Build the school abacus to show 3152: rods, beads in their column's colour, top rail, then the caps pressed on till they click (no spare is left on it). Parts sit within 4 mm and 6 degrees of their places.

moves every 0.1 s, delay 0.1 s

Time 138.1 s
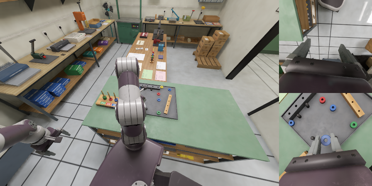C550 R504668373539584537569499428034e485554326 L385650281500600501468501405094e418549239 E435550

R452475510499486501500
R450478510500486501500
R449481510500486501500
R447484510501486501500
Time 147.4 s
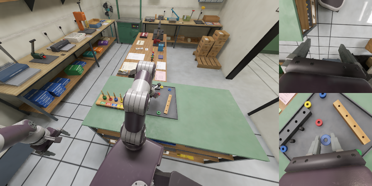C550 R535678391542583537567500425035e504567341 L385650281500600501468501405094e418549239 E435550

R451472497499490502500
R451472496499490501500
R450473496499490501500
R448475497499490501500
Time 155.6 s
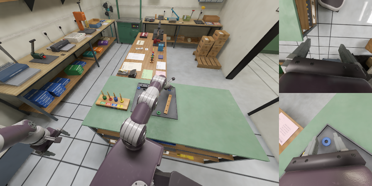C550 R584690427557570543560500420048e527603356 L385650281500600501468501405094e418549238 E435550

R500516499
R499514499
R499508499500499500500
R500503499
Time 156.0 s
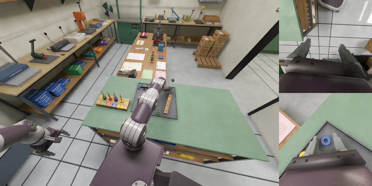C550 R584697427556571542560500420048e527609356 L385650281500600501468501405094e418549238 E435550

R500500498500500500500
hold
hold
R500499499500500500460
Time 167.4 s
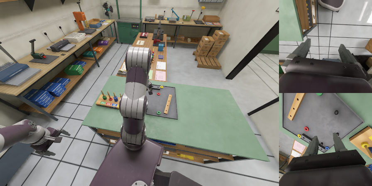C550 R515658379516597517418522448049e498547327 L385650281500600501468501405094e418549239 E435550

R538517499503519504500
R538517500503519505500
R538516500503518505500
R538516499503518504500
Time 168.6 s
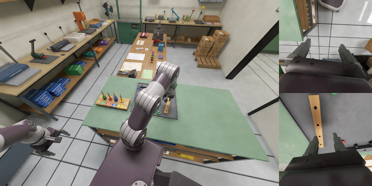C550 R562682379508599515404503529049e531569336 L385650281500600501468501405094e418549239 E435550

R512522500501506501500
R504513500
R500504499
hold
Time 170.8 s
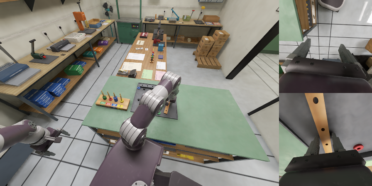C550 R569699381507599515409500541043e538585341 L385650281500600501468501405094e418549239 E435550

R499499499500500500460
R500499499500499500460
R500499499500500500471
R500499499500500500500
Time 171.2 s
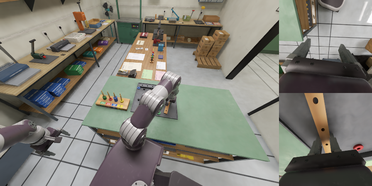C550 R569699381507599515408500540029e538585341 L385650281500600501468501405094e418549239 E435550

hold
hold
R499489499
R498478499
R491468500500497500500
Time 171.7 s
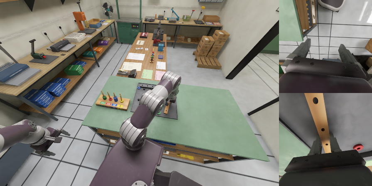C550 R569698381507599515408500540029e538584340 L385650281500600501468501405094e418549238 E435550

R481465501499493500500
R467470504498487500500
R456478506497483500500
R451483506497481501500
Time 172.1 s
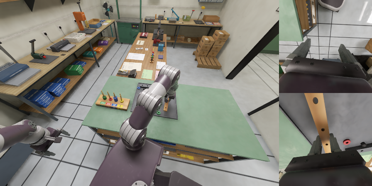C550 R562685382506599515405501531029e532572339 L385650281500600501468501405094e418549239 E435550

R450485506498481501500
R450486505498481501500
R450486505498481501500
R450485505498480501500
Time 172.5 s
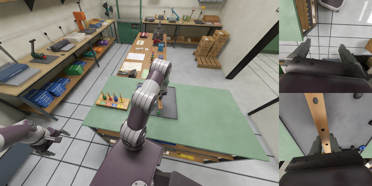C550 R542678385503599513400502504029e520565340 L385650281500600501468501405094e418549238 E435550

R450485505498480501500
R450485506499481501500
R450486506499481502500
R450486505499481502500
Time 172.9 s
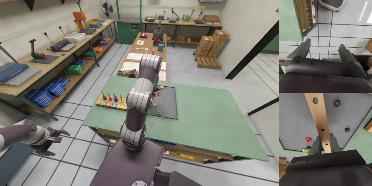C550 R521673387499599511403502476029e508560340 L385650281500600501468501405094e418549239 E435550

R450485505499481502500
R451485505500481501500
R451485505500480501500
R450485505500480502500
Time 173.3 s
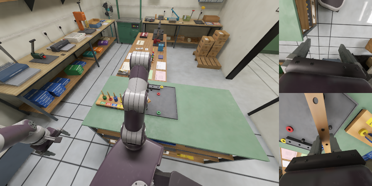C550 R500667390495600509413500451029e498556339 L385650281500600501468501405094e418549238 E435550

R450484505500481502500
R451485505500481502500
R451485505500481502500
R451485505501481503500
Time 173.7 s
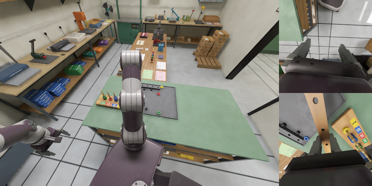C550 R480661392492599507430499429029e488554338 L385650281500600501468501405094e418549239 E435550

R451484505501480503500
R451484505501480503500
R451485505501481502500
R451486505502482502500
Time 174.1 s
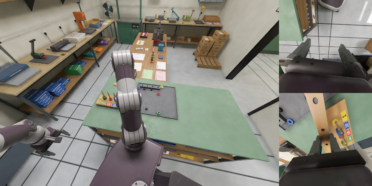C550 R460655394488599504453498412029e479555338 L385650281500600501468501405094e419549239 E435550

R454488504502482503500
R465495503501486503500
R478502501501491502500
R489503500
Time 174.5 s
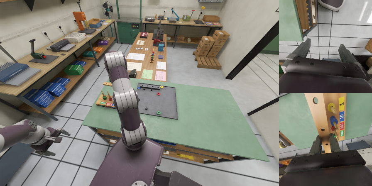C550 R442651397484599502475499403029e472557339 L385650281500600501468501405094e419549238 E435550

hold
hold
R500498499500499500500
hold
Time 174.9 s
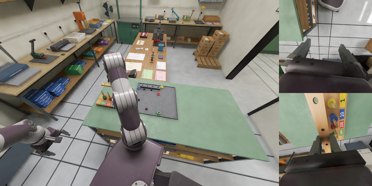C550 R439652397483599503478499402029e470558340 L385650281500600501468501405094e419549238 E435550

R500499499500500500500
R500500497
R496502492
R490504486
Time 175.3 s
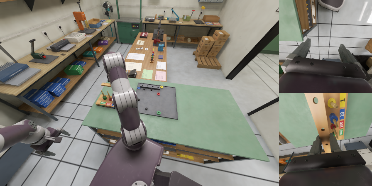C550 R439653397483599502479499402029e470559340 L385650281500600501468501405094e419549238 E435550

R486506481
R484508480500499501500
R486509482
R490508486
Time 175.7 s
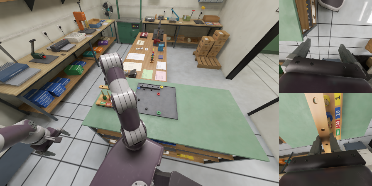C550 R433656390483599503479499402029e467558337 L385650281500600501468501405094e419549239 E435550

R495507491
R498506496
R500506498
R501505499e497501505 Le500501501
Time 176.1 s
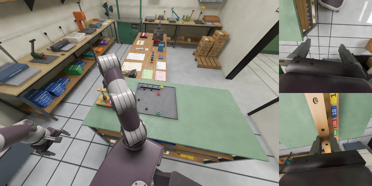C550 R430659387483598502480499402029e465559337 L385650281500600501468501405094e419549239 E435550

R501502499
hold
hold
hold
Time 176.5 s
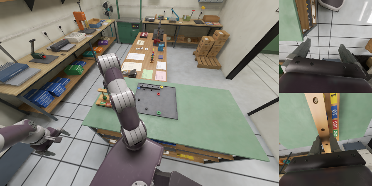C550 R430661387482598502480499402029e465559338 L385650281500600501468501405094e419549238 E435550

hold
hold
R501499498
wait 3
R500503498
R500508498
R500510499
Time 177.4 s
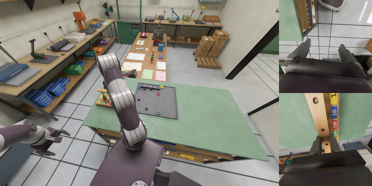C550 R431662387483598502480499402029e465559338 L385650281500600501468501405094e419549238 E435550

R501509499500500500515
R501505498
R501501498
hold
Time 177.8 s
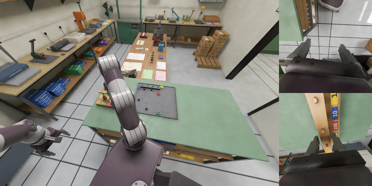C550 R431666387483598502480498402044e464561340 L385650281500600501468501405094e419549238 E435550

R500497499
R500489499
R501479499501500500500
R508473499503497499500
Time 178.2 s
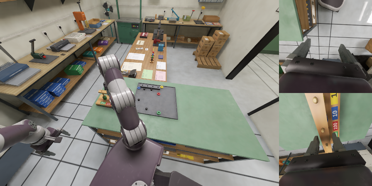C550 R431664387483598502480498402044e464560339 L385650281500600501468501405094e419549238 E435550

R515473499505492497500
R523479500506488495500
R528485502507486493500
R530489502508485492500
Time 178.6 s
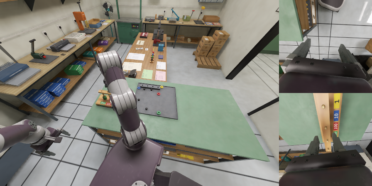C550 R436654387485599507490505401044e468553334 L385650281500600501468501405094e419549239 E435550

R530490502509484491500
R531490502508484491500
R531492502508485491500
R531496501507485490500
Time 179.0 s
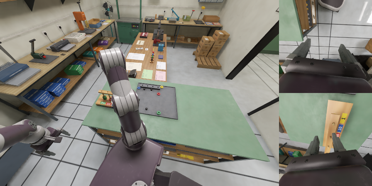C550 R448650388494599516513517402044e473549329 L385650281500600501468501405094e419549239 E435550

R530499501507484490500
R530503502507484489500
R531508502506485489500
R531512502506485488500
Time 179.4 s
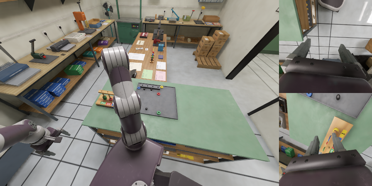C550 R461650390502597526538523410044e476546326 L385650281500600501468501405094e419549239 E435550

R531516502506485488500
R530521502506485488500
R529525502505486488500
R529528501505486488500
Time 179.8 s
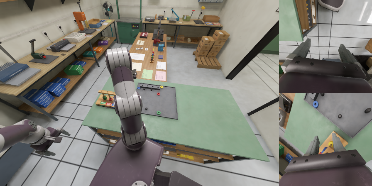C550 R473657391511593535560522423044e479549329 L385650281500600501468501405094e419549239 E435550

R529531501505486487500
R529532501504486487500
R529533501504486487500
R529536500504486486500
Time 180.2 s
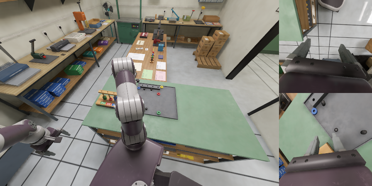C550 R485670392519588543577513438044e482560331 L385650281500600501468501405094e419549239 E435550

R526538500504488487500
R518534500503492491500
R509526499501495495500
R503514499
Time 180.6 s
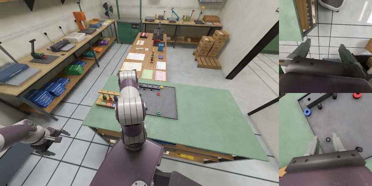C550 R495686393526583550588502452044e485576331 L385650281500600501468501405094e418549239 E435550

hold
R501499498501500500500
hold
hold
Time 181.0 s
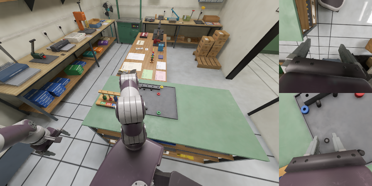C550 R496689393526582551589500454044e485580331 L385650281500600501468501405094e419549239 E435550

hold
hold
R500499500
R500500500
hold
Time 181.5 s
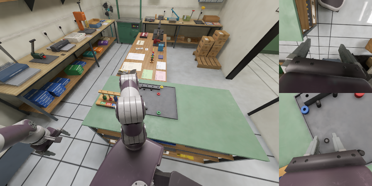C550 R496689393526582551589500454044e485580331 L385650281500600501468501405094e419549239 E435550

hold
hold
R500506498500500500489
R500514497
R501516498
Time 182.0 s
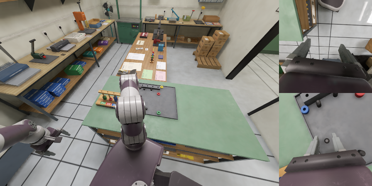C550 R496691393526582551589500454033e485581332 L385650281500600501468501405094e419549239 E435550

R501514498500500501500
R500509498
R500503499
R500500499
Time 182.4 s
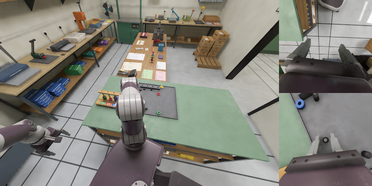C550 R496697392526582551589501454033e485586333 L385650281500600501468501405094e419549238 E435550

hold
hold
R500499499500500500467
hold
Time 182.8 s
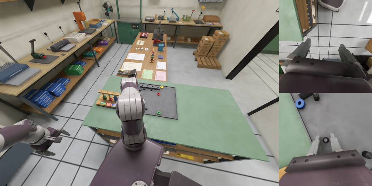C550 R496697392526582551589501454032e485587333 L385650281500600501468501405094e419549239 E435550

hold
hold
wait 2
R501489498
R499477498
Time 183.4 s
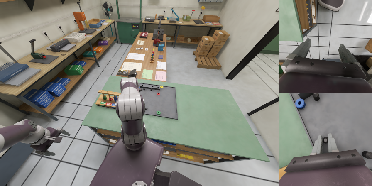C550 R496697392526582550589501454020e485587333 L385650281500600501468501405094e419549239 E435550

R492464498500499500500
R483456498
R473455498499498500500
R465458498499497500500
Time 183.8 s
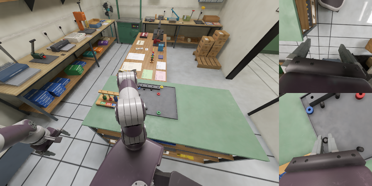C550 R491682392525582551589501455020e483575330 L385650281500600501468501405094e418549239 E435550

R461460498499496500500
R460461497499496500500
R460461497499496500500
R459462497500496500500
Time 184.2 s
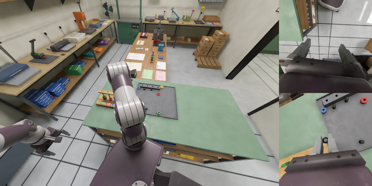C550 R475665391522583552592500460020e476561326 L385650281500600501468501405094e419549239 E435550

R456466497500496501500
R453469497500496501500
R450474497499496500500
R448479497499495500500
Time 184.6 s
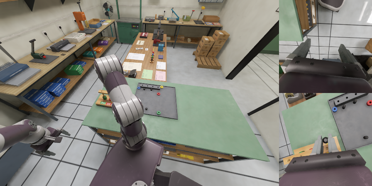C550 R456652391519582553594500465020e470552322 L385650281500600501468501405094e419549239 E435550

R446486497500495501500
R445493496500494501500
R444500496500494501500
R444505497500495501500
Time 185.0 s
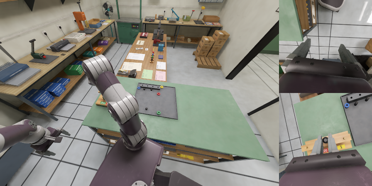C550 R434647390516583554596500472020e461552320 L385650281500600501468501405094e419549239 E435550

R446509497501495501500
R451512497501495500500
R465514497501496501500
R480515498500497501500
